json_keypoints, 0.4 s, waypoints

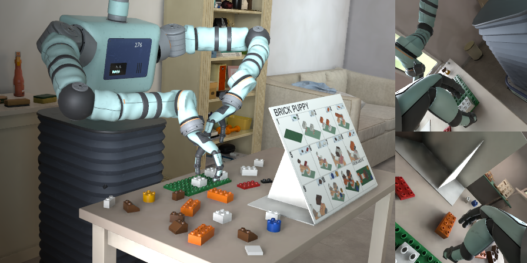R 528 -87 65, 0 -1 -100, 100 -6 0, 55, tips 13 5 104, 17 73 106, 3 73 105. L 401 105 103, 0 0 -100, 6 100 0, 42, tips 13 -12 105, 18 -67 106, 4 -67 106. Base. Camera 1331 -1106 467, -62 75 -22, 76 65 5
{"right": {"points": [528.4, -85.4, 185.0, 490.7, -84.9, 65.0, 566.0, -89.1, 65.1], "thumb": [12.8, 5.1, 104.4], "index": [17.3, 73.2, 105.7], "middle": [3.4, 73.1, 105.5]}, "left": {"points": [401.4, 105.2, 222.5, 403.4, 136.3, 102.5, 399.4, 73.9, 102.6], "thumb": [12.9, -11.7, 104.6], "index": [17.6, -66.7, 105.6], "middle": [3.5, -66.9, 105.7]}, "base": [0.0, 0.0, 0.000]}

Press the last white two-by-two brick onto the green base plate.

{"right": {"points": [659.6, -183.3, 187.9, 613.5, -181.9, 67.9, 705.4, -187.8, 67.9], "thumb": [12.8, -3.2, 104.4], "index": [17.3, 81.6, 105.6], "middle": [3.4, 81.7, 105.4]}, "left": {"points": [401.4, 104.8, 222.5, 403.4, 136.6, 102.5, 399.4, 73.2, 102.5], "thumb": [12.9, -11.9, 104.6], "index": [17.5, -66.9, 105.6], "middle": [3.6, -67.0, 105.7]}, "base": [0.0, -0.1, 0.000]}
